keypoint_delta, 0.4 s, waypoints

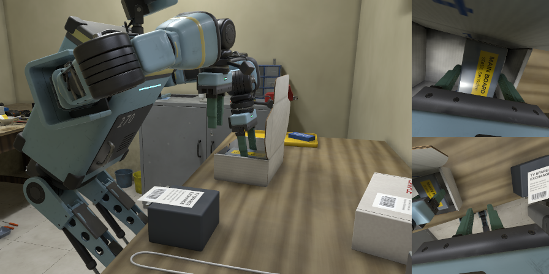R 24 162 815, -1 100 -2, -38 -2 -92, 32. L 128 282 960, 16 99 -7, -38 0 -92, 84. Base. Camera 353, 0 24 97, 100 0 0

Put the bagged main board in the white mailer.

R500500500 L500547500504500509497500491
